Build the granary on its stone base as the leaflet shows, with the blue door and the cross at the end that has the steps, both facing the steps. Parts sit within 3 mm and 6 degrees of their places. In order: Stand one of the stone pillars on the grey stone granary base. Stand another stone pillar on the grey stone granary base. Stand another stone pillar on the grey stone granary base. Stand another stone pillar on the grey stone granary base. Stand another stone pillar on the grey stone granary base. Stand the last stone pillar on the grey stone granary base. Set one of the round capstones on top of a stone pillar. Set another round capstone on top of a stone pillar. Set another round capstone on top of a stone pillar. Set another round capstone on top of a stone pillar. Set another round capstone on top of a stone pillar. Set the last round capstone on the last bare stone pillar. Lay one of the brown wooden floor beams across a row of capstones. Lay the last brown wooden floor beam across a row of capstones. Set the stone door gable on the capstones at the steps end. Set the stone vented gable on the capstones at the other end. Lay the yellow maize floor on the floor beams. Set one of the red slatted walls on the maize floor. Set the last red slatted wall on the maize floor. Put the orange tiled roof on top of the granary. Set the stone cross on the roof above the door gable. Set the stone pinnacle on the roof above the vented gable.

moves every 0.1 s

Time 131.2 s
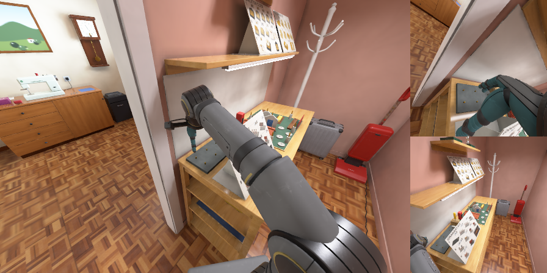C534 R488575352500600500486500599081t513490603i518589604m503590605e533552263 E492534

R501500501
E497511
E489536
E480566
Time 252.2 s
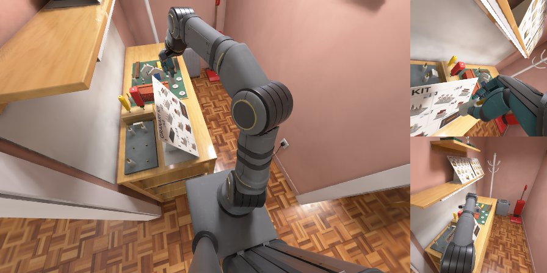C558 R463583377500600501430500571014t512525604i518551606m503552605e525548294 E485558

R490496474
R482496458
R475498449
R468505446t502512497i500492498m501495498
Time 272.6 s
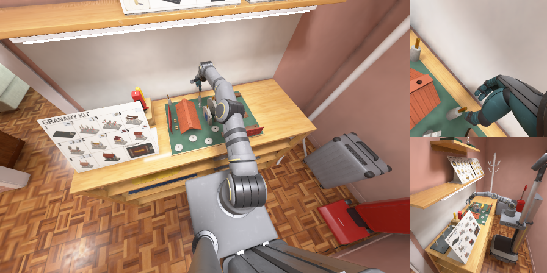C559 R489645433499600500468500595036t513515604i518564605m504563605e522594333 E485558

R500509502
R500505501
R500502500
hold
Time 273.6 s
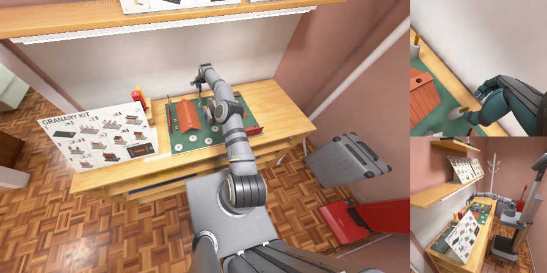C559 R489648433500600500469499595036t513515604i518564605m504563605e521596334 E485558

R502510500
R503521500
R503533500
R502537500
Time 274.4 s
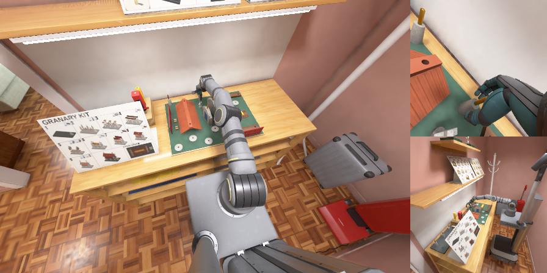C559 R490664433500600500469500595036t513515604i518564605m504563605e521603335 E485558

R500503500
hold
hold
hold
Rt500505500i500496500m500495500
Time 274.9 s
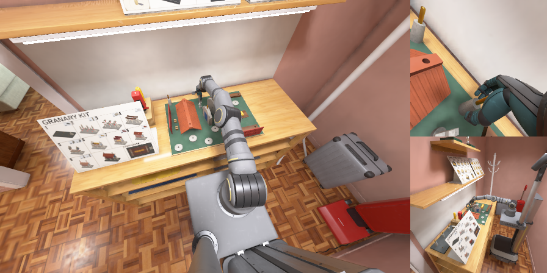C559 R490664433500600500469500595036t513515604i518564605m504563605e521603335 E485558

hold
Ri500496500m500495500
Rt500504500i500496500m500495500
Rt500503500i500496500m500495500
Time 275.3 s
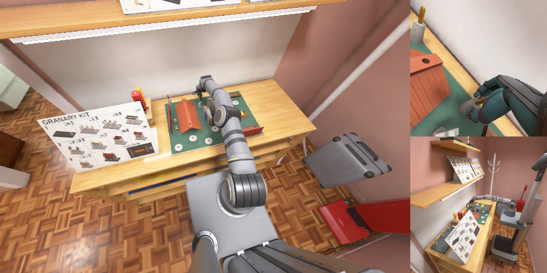C559 R490664433500600500469500595026t513520604i518559605m504557605e521603335 E485558

Rt500503500i500496500m500495500
Rt500503500i500496500m500495500
Rt500504500i500496500m500495500
Ri500496500m500497500
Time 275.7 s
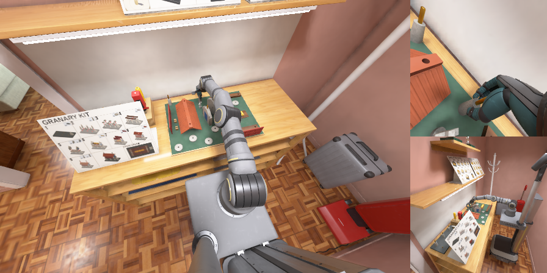C559 R490664433500600500469499595018t513523604i518554605m504552606e521603335 E485558

Rt499499500i500496500m500500499
Rt500501500i501500500m500498499
Rt500506499i500498499m500497499
Rt501511498i500496499m500496499
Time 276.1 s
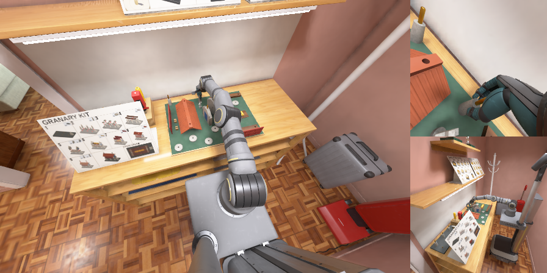C559 R490664433500600500469499595016t513523605i518553605m504551606e521603335 E485558

Rt500509498i499496499
R501494500m500495499
R501484500t500508498
R500469497500497500500i500496499
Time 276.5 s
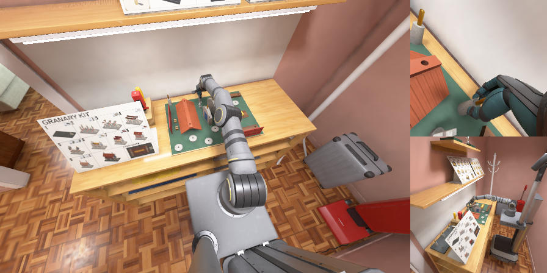C559 R490662433500600500469499595015t513524605i517553605m503551606e521602335 E485558

R498456492500493500500
R496448482500487500500
R493447469500482500500
R490452458500478500500t500509498i500495499m500495498
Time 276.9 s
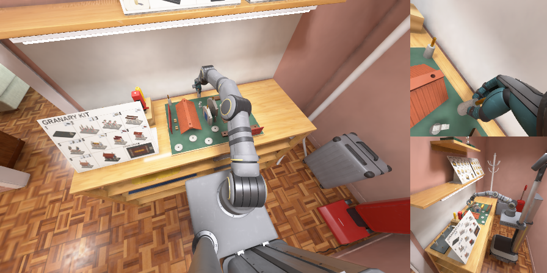C559 R489649429500600501459499591015t513524605i518552605m503551606e526589332 E485558

R487459450499476500500t500510497i500494498e533448477
R486467446499475499500t501511497e532458477
R486473445499475500500i499494498e530465477
R486476445500475500500m501495497e527471477
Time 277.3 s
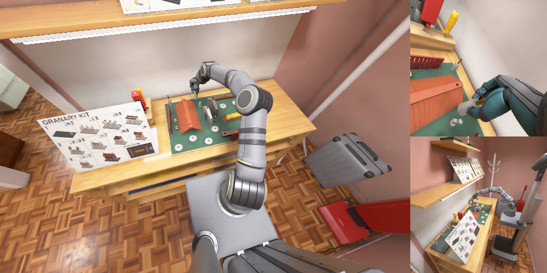C559 R484636411500600501434500575015t513524605i518552605m503551606e536574325 E485558

R486478446500475500500
R486479446499475500500
R486479446499475500500
R486479446499475500500
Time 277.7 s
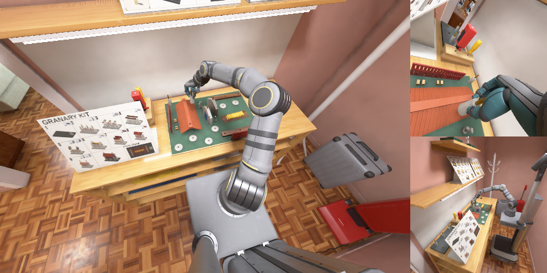C559 R479629394500600501417500555015t514524605i518552605m503551605e543566318 E485558

R485478444499475500500
R484478442499475500500
R484477440499476500500
R485478442499478500500
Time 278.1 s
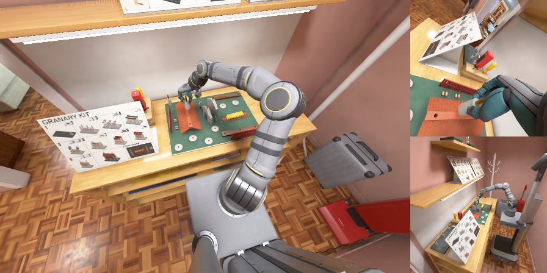C559 R474622376500600501405500531015t514524605i518552605m503551605e548561311 E485558

R486479448499482500500
R490484460499487500500t499511497m500495498
R494490476
hold
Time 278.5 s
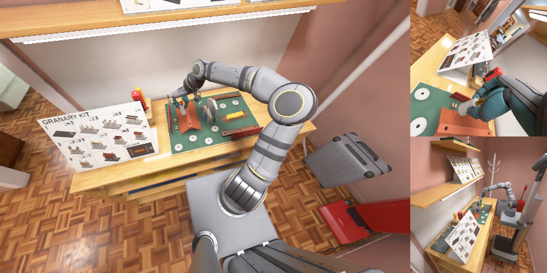C558 R472618364500600501402500518015t513524605i518552605m503551605e550557306 E485558

Rt499509498i500495499m501496499
Rt499508498i500496499
hold
R500500500
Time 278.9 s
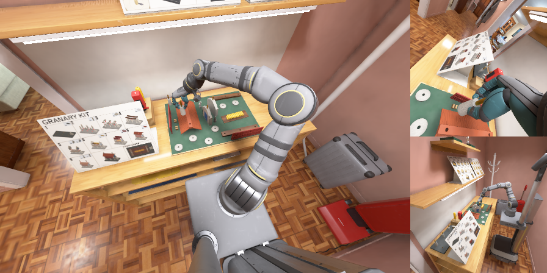C558 R471618363500600500402500517015t513524605i518552605m504551606e550557305 E485558

Rt500508498
hold
B499502499
B497507497
B495513494
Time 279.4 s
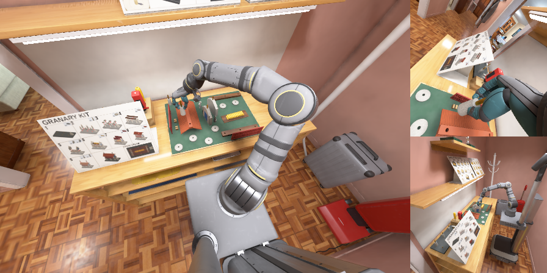C559 R471618363500600500402500517015t513524605i518552605m504551606e549557305 E485558

R499499499 B493518492
B491523490
B489528487
B487533485
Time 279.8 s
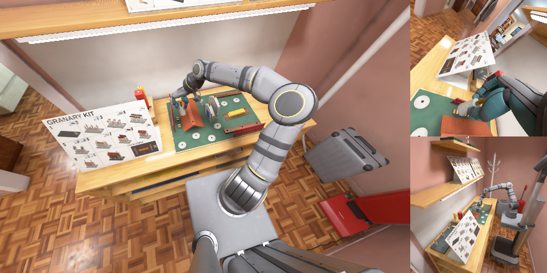C559 R471618363500600500402500517015t513524605i518552605m504551606e550557305 E485558

B485537483
B483542481
B482546479
B480551477
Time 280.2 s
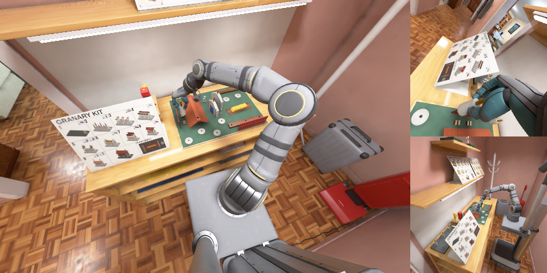C559 R471618363500600500402500517015t513524605i518552605m504551606e550557305 E485558

B479554475
Rt501508498m500495498 B478558474
B477561473
B475564471
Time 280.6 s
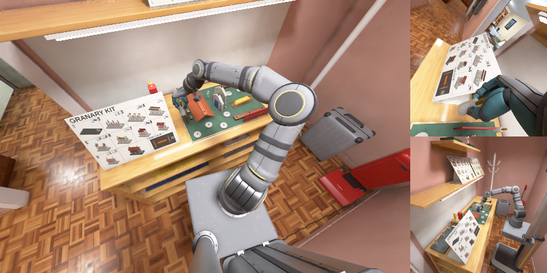C559 R471618363500600500402500517015t513524605i518552605m504551606e550557305 E485558

B474566470
B474568469
B474569468
B473571468
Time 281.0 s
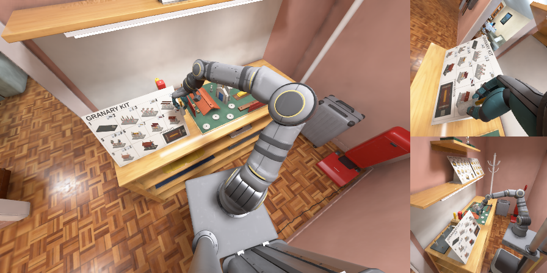C558 R471618363500600500402500517015t513524605i518552605m504551606e547557303 E485558

B473572468
B473573467
B472572467
B472572467
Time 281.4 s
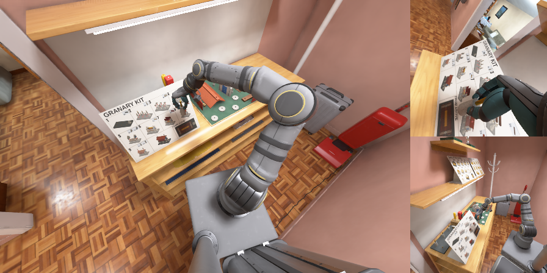C559 R471618363500600500402500517015t513524605i518552605m504551606e550557305 E485558

B473571468
B474571468
B474569469
B474567470
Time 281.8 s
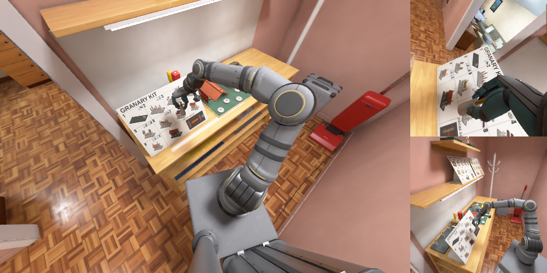C558 R471618363500600500402500517015t513524605i518552605m504551606e547557303 E485558

B475564471
B476562471
B477559473
B479556475
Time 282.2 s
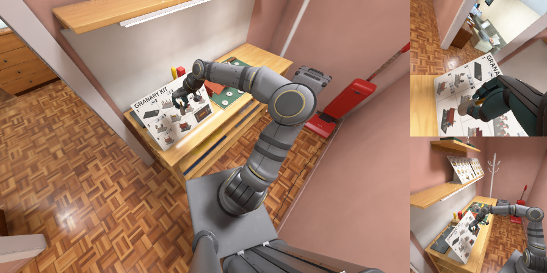C558 R471618363500600500402500517015t513524605i518552605m504551606e550557305 E485558

B480552476
B481548478
B483544480
B485540482
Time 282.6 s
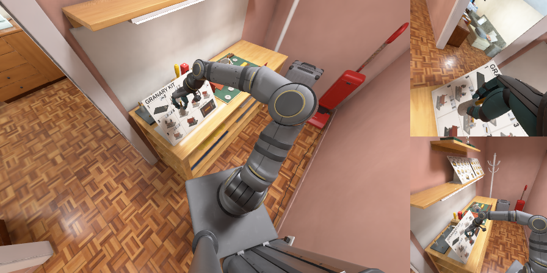C558 R471618363500600500402500517015t513524605i518552605m504551606e549557304 E485558

B486535484
B488530486
B490525489
B492520491
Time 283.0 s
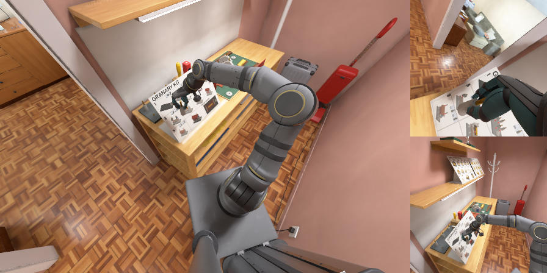C558 R471618363500600500402500517015t513524605i518552605m504551606e550557305 E485558

B494514493
B496509496
B498505498
B499505495
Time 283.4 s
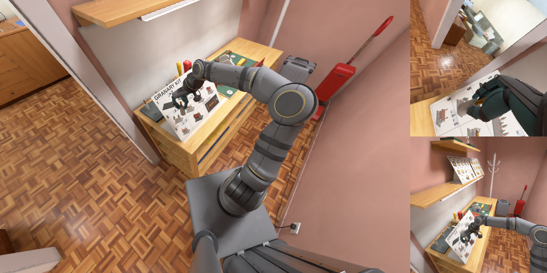C558 R471618363500600500402500517015t513524605i518552605m504551606e550557305 E485558

B500510487
B501518476
B501526466
B501534456
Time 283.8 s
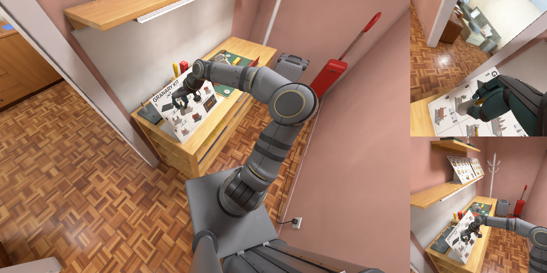C559 R471618363500600500402500517015t513524605i518552605m504551606e550557305 E485558

B501541447
B502547439
B502552432
B503556426
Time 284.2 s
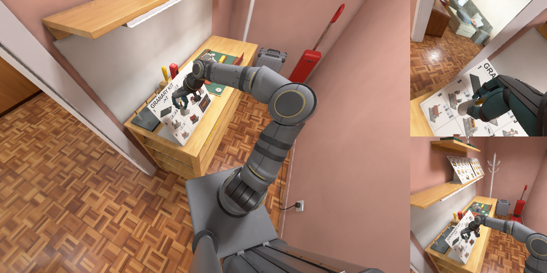C558 R471618363500600500402500517015t513524605i518552605m504551606e550557305 E485558

B503560421
B504562418
B504564417
B504564417
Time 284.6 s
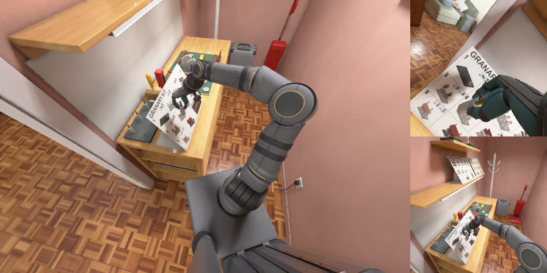C558 R471618363500600500402500517015t513524605i518552605m504551606e550557305 E485558

B504563418
B504560420
B503557425
B502553430
